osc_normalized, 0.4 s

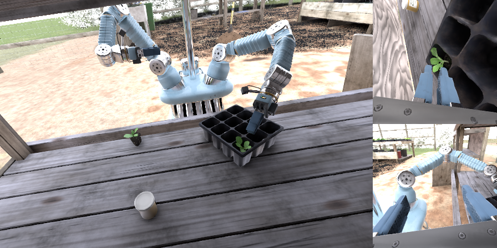R 324 -190 743, -15 99 -8, 98 16 15, 94. L 714 120 516, 54 -61 -58, -43 39 -81, 14. Camera 1190 -121 931, -81 2 -59, 11 99 -12

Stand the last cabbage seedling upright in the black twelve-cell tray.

[0.106, -0.018, -0.120, -0.058, -0.006, -0.082, -0.57, -0.009, 0.012, 0.146, 0.000, 0.000, 0.000, 0.39]
